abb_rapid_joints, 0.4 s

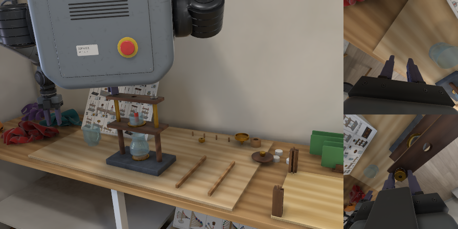R joints 127 -12 -123 106 -42 25 -88, 356 86 311, 0 0 -100, -90 -44 0, 37. L joints 94 50 -126 84 -57 6 -54, 500 400 143, -1 0 -100, 2 -100 0, 35. Torso joints 590. Base. Camera -848 -170 611, 94 3 -33, 1 -100 -7
T_ROB_R: MoveAbsJ [127.4,-11.7,-122.6,105.8,-41.7,25.5,-88.1], vmax, fine, tool0;
T_ROB_R: g_MoveTo 37.2;
T_ROB_L: MoveAbsJ [93.9,50.3,-126.4,84.4,-57.3,5.5,-54.2], vmax, fine, tool0;
T_ROB_L: g_MoveTo 35.5;
Set_torso [589.8];
Set_base [0.0,0.0,0.0];

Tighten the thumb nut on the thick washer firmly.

T_ROB_R: MoveAbsJ [128.6,-11.3,-123.4,107.6,-39.9,24.9,-138.3], vmax, fine, tool0;
T_ROB_R: g_MoveTo 22.2;
T_ROB_L: MoveAbsJ [93.8,50.3,-126.4,84.4,-57.3,5.5,-54.2], vmax, fine, tool0;
